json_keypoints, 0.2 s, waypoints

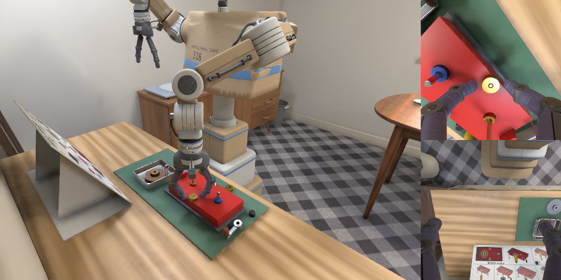R 288 -153 338, 0 0 -100, 0 100 0, 126, tips 0 -74 146, 0 74 147. L 469 337 67, 0 0 -100, 82 -58 0, 35, tips 0 26 146, 0 -25 147. Base. Camera 802 765 522, -60 -65 -47, -73 68 0
{"right": {"points": [288.6, -152.7, 458.3, 288.1, -225.8, 338.3, 288.1, -79.7, 338.3], "thumb": [0.0, -74.4, 146.1], "index": [0.0, 73.7, 146.7]}, "left": {"points": [469.5, 337.1, 186.9, 491.5, 320.8, 66.9, 447.0, 352.4, 66.9], "thumb": [0.0, 25.7, 145.7], "index": [0.0, -25.5, 146.5]}, "base": [0.0, 0.0, 0.000]}

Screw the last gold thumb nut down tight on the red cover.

{"right": {"points": [288.5, -152.9, 458.4, 287.9, -225.9, 338.4, 288.0, -79.8, 338.5], "index": [0.0, 73.6, 146.8]}, "left": {"points": [464.7, 337.3, 201.6, 487.7, 322.2, 81.6, 441.1, 351.2, 81.6], "thumb": [0.0, 26.3, 145.5], "index": [0.0, -25.8, 146.2]}, "base": [0.1, 0.0, 0.000]}
